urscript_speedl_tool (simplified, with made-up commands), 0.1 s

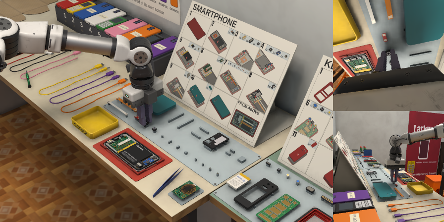R -105 923 1332, 0 100 0, 77 0 64, 13. Camera 949, -3 56 83, 100 5 0

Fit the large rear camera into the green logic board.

speedl(in_tool([-0.017, -0.140, -0.055, 0.00, 0.00, 0.00]), a=5)
rq_move(255)
